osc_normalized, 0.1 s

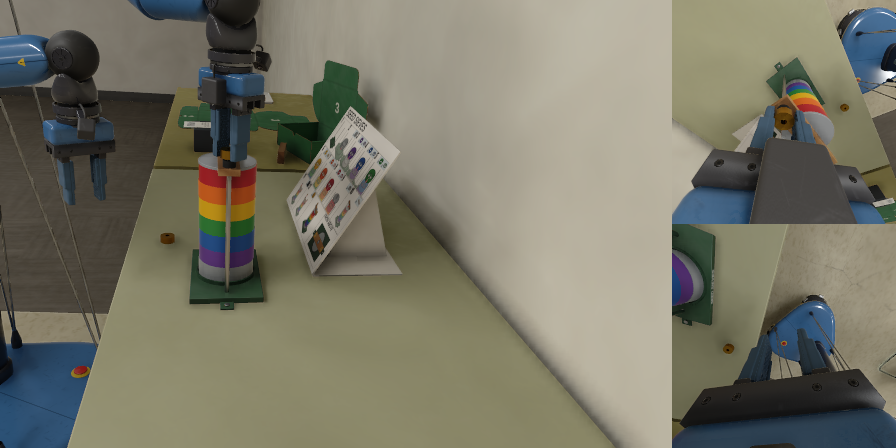R 389 -113 163, 0 0 -100, -50 -87 0, 38. L 629 -56 267, 0 0 -100, -96 27 0, 28. Base. Camera 1045 -815 513, -27 88 -38, 94 33 9

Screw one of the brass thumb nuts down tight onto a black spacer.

[0.000, 0.000, 0.000, 0.000, 0.000, 0.000, 0.20, 0.000, 0.000, 0.000, 0.000, 0.000, -0.340, 1.00, 0.000, 0.000, 0.000]
